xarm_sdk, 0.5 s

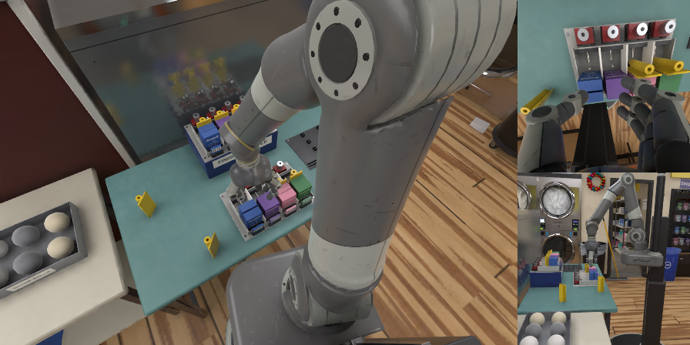R 388 54 1020, 1 -9 -100, 14 -99 9, 54, tips 0 -39 176, 30 37 178, 0 38 178, -30 37 178. Base. Head -14 56. Camera 9 139 1704, 54 -14 -83, -25 -97 0
arm.set_servo_cartesian([387.5, 54.5, 1019.8, 175.0, 0.1, 7.9])
arm.set_gripper_position(301)
arm.move_thumb(0.0, -39.3, 175.7)
arm.move_index(30.3, 37.3, 178.2)
arm.move_middle(0.0, 37.8, 178.4)
arm.move_ring(-30.3, 37.2, 178.1)
base.move(0.0, 0.0, 0.0)
head.move(-14.4, 56.0)

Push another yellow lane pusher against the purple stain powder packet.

arm.set_servo_cartesian([361.7, 100.8, 1020.5, 177.9, -0.1, 47.4])
arm.move_thumb(0.0, -39.1, 175.5)
arm.move_index(30.3, 37.4, 178.1)
arm.move_middle(0.0, 37.9, 178.3)
arm.move_ring(-30.3, 37.2, 178.0)
